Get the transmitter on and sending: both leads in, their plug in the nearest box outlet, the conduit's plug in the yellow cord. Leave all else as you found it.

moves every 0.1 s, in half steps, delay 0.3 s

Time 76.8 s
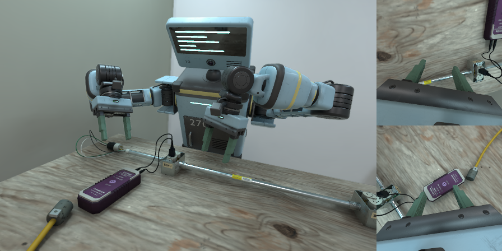C516 R451557398531584455437482424066e400545482 L524561378488599498421491560066e605517397

R563516536491434503500 L546510423490428491500e494488502
R563516536487436500500 L546508423488428492500
R560514535487438499500 L546512423489428493500
R549512529489450498500 L544512424485428495500
R536508521493464498500 L543510426483432496500
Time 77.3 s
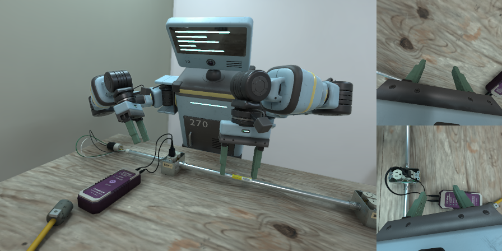C516 R469561407548584473493473404066e403550479 L537564358502599488400502497066e604515398

R519504512495480498500 L534508443484446497500
L525506459489460498500
R498500501500500500500 L513502478494480500500
hold
hold
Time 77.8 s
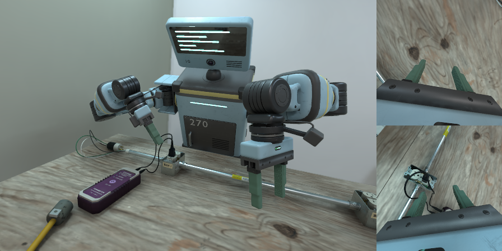C516 R479564413557581484526465410066e405553476 L548566339516597481419501441066e600516397

hold
hold
B500500499
B501499490
B503497474
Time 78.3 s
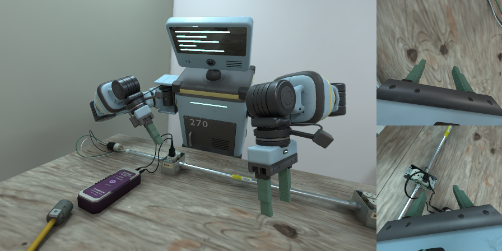C516 R478564413556581485525465410066e405553476 L549566338516597480423500437066e600516397

B505495457
B506494444
B506494438
B506494439
B506494448
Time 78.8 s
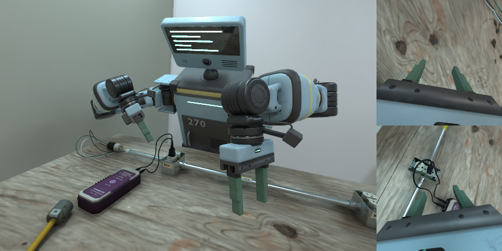C516 R464564420554581478515465407066e399553491 L526566337514597478416500446066e584516389

B504496461
B502498478
B501499493
R504498499 B500500499
B500500498
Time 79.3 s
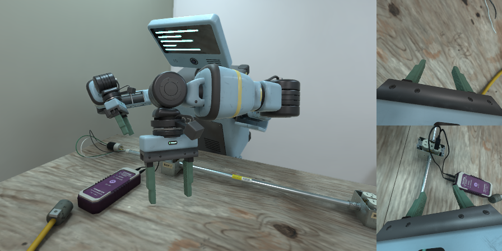C516 R446564433550581469498465406066e394553514 L492566340510597476408501462066e558516382

B500500496
B501499494
B501499492
B501499491
B501499490
